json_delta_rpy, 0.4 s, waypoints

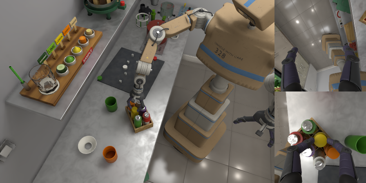R 579 -291 156, 33 11 -94, 34 -94 1, 31, tips 0 -23 145, 0 25 146. L 455 280 488, 0 0 -100, 0 -100 0, 126, tips 0 75 146, 0 -74 147. Base. Camera 1007 155 1260, -40 -39 -83, -69 73 -1

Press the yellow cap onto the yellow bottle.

{"right": {"position": {"x": 1.2, "y": 0.6, "z": -8.1}, "grip": 0.13, "thumb": {"thumb_x": 0.0, "thumb_y": 19.0, "thumb_z": -7.0}, "index": {"index_x": 0.0, "index_y": -28.0, "index_z": -11.0}}, "left": {"position": {"x": 0.2, "y": 0.0, "z": -0.2}}}
